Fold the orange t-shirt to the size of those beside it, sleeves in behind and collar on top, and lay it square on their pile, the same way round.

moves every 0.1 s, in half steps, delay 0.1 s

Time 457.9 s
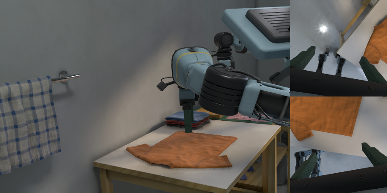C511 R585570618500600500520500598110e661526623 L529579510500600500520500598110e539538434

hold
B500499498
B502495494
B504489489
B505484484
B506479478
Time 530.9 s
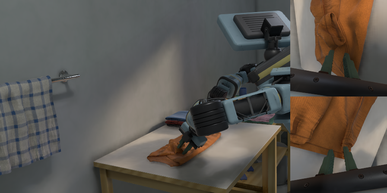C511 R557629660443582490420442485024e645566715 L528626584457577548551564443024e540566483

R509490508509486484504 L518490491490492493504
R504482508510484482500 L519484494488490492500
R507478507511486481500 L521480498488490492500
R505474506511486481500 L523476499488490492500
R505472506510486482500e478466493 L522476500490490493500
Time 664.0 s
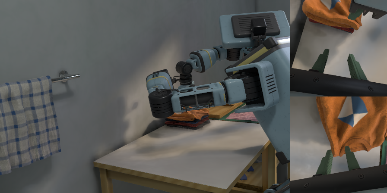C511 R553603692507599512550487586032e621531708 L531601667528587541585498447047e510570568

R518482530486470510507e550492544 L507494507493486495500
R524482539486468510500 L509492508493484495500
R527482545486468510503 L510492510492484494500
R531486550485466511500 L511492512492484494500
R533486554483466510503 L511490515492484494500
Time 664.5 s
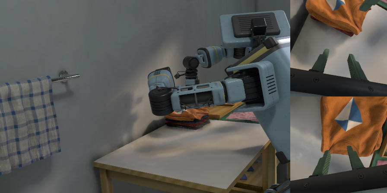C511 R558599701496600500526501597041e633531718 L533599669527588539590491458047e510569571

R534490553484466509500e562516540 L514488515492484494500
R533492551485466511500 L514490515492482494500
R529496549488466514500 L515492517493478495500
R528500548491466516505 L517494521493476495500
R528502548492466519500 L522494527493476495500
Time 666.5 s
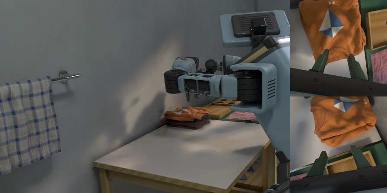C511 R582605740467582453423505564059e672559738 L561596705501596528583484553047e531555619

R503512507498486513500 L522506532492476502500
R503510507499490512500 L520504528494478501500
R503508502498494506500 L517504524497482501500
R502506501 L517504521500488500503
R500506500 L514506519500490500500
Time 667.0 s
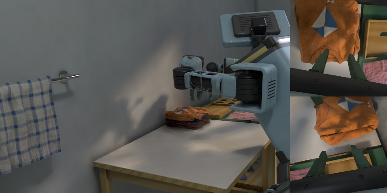C511 R582607741465578449418500557059e672562738 L566597712497597523573487567048e540554627

R499506502499500502500 L514506519500490500500
R501504503 L514506519500490500500
R502504501 L511504515500490500500
L510504514501490498500
R500504500 L510504514501490498500
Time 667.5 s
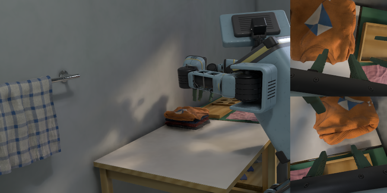C511 R583609742464578448418500557059e672563738 L570598716495597522566487574050e546555631

R501504503497500501500 L508506513500492500500
L508506510500492500500
L507504507500492500500
L505504506500492500500
R501500498499500502500 L505504506500494500500
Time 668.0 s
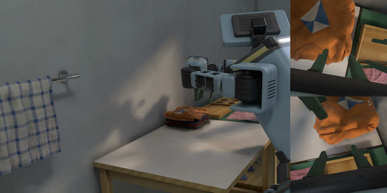C511 R583609742464577447418500557059e672563738 L572600719494597522560487579050e550555634

R500502500 L504504505499494497500
R500502500
hold
L500500500
hold
L501502503
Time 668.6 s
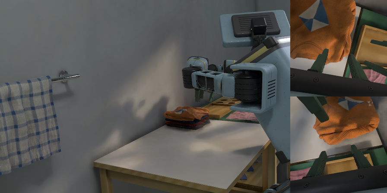C511 R583609742463577447418500557059e673564738 L572600720494598521557486581050e551556635

L499510504
L500520507502500501497
L500526510
L500530510e510508510
Re503492499 L500530510
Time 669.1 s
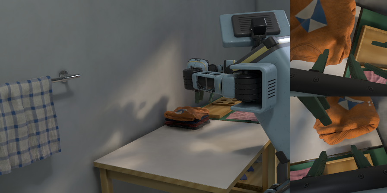C511 R583609742463577447418500557059e673564738 L572604721494597522557486581047e552558636

L499530509
L498528506500500500500
L499528504
L499524504
L501520503
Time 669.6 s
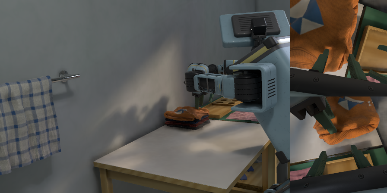C511 R583609742463577447418500557059e673563738 L572612724494597521557486581047e555561637

L499516502
L497512501
hold
L500502500
L500500500500500500494
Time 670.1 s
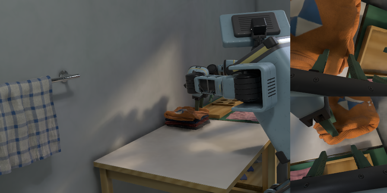C511 R583609742463577447418500557059e672563738 L572616724494597522557486581047e555563637

hold
L500500500500500500494
L500500500500500500495
L500500500500500500494
hold
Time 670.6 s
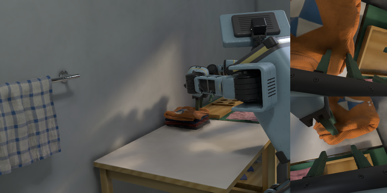C511 R583609742463577447418500557059e672563738 L572616724494597522557486581032e555563637

L500500500500500500494
hold
hold
hold
L500500500500500500494
hold
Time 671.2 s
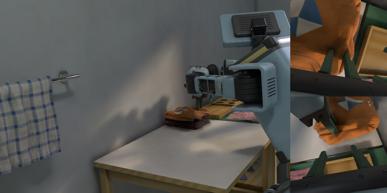C511 R583609742463577447418500557059e672563738 L572616724494597522557486581026e555563637

L500500500500500500496
hold
hold
hold
L500500500500500500494
hold
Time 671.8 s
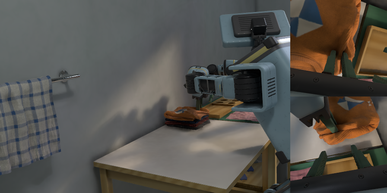C511 R583609742463577447418500557059e672563738 L572616724494597522557486581011e555563637

L500500500500500500497
hold
L500500500500500500497
hold
hold
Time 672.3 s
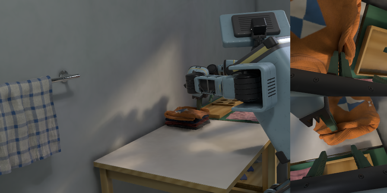C511 R583609742463577447418500557059e672563738 L572616724494597522557486581004e555563637

hold
hold
L500500500500500500504
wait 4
L500496500501500498500
R498500499 L498492499502500497500
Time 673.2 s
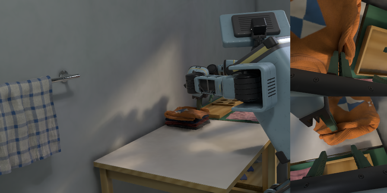C511 R583609742463577447418500557059e672563738 L572616724494597522557485581004e555563637

R498500496501500498500 L498488499503500495500
R498500496 L501486498503502495500
R498500496503500499500 L499486497505502496500
R498500496503500499500 L498486496506500495500
R496500495 L496484495506500492500
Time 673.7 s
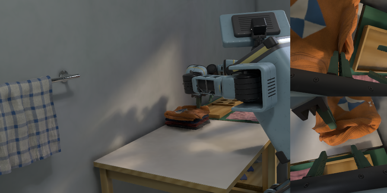C511 R582609741464578448418500557059e672562738 L572612723498597525557481580004e552563635

R496500495501500498500 L496482495506502492500
R496500495 L498482496505502493500
R496498495501500498500 L496484495506500495500
R496500495503500499500 L497484493508500491500
R496500495503500499500 L494484491510502490500
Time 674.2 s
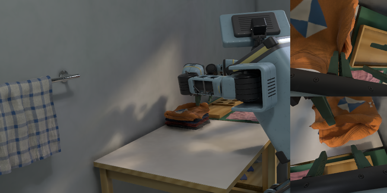C511 R581609740465579449418500557059e672562738 L571608722504595531556472578004e546562632

R498500496502500497500 L494484491510502490500
R498500496 L494484491510502490500
R496500495501500498500 L492486490508500491500
L491486489508500491500
R498500496503500499500 L492488490507502493500
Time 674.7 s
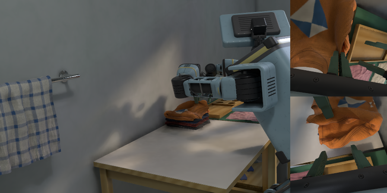C511 R580609738466580451418500557059e671561738 L569603719514591540554460574004e537565624

R498500496 L491490492507502493500
L493490493507500493500
R498500499 L495492494506500495500
R498500499 L498496496
hold
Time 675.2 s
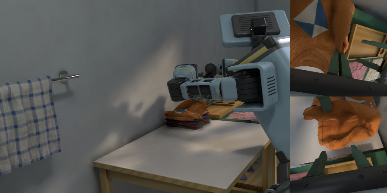C511 R580609738466581451418500557059e671561737 L567601717518588544552453571004e533566620

hold
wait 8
R500502500500500500497
R501506503
R503508507500500500496
R503510507
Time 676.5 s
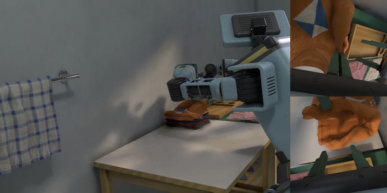C511 R580610738466581451418500557054e671561737 L567601717518588544552453571004e533566620

R504510505497500501500
R502510504497500501497
R501510506499500502500
R501510506499500502500
R502510504
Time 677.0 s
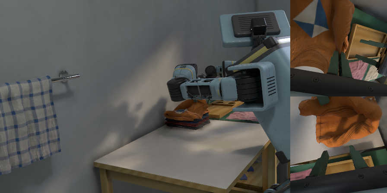C511 R581613740466580450418500557051e671563737 L567601717518588544552453571004e533566620

R502510504499500502500
R502510504499500502500
R502510504497500501497
R501510503497500501500
R499512502499500502500
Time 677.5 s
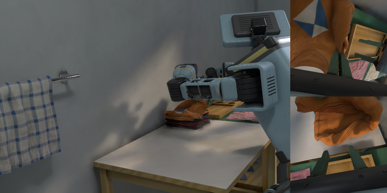C511 R581615741465578449418500557048e671565737 L567601717518588544552453571004e533566620

R500512500499500502500
R500512500499500502500
R498510499499500502500
R498510499497500501500
R499510497
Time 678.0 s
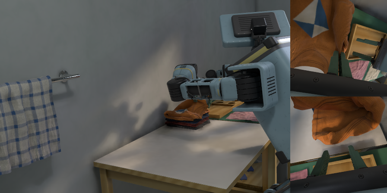C511 R581619741464577447418500557048e670567737 L567601717518588544552453571004e533566620

R498512496499500502500
R496510495
R496510495499500502500
R496508495497500501500e498500499
R495504494497500501500e498500499
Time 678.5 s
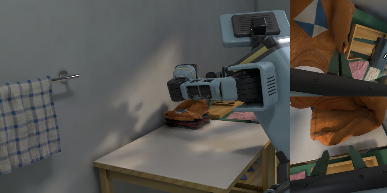C511 R580621739463576447418500557048e670569737 L567601717518588544552453571004e533566620

R493498493499500502500e500498500
R494496491499500502500e500496500
R496494492
R496492492
R494494491
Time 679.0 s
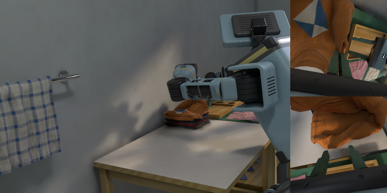C511 R579621737462575446418500557048e670568737 L567601717518588544552453571004e533566620

R494492491499500502500
R496492492
R496492495
R495492494
R494492491
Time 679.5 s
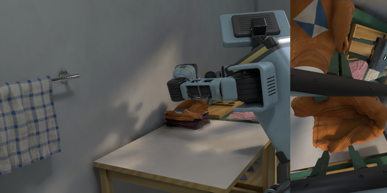C511 R577618735462575445418500557048e670567737 L567601717518588544552453571004e533566620

R494492491
R495492494
R495492494497500501500
R496494492
R496494492
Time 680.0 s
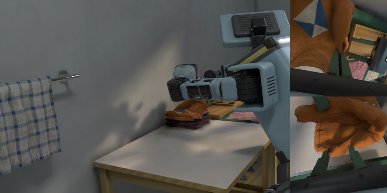C511 R576616733462574444418500557048e669567737 L567601717518588544552453571004e533566620

R494492491
R493492493
R495494494
R496494492499500502500
R494494491
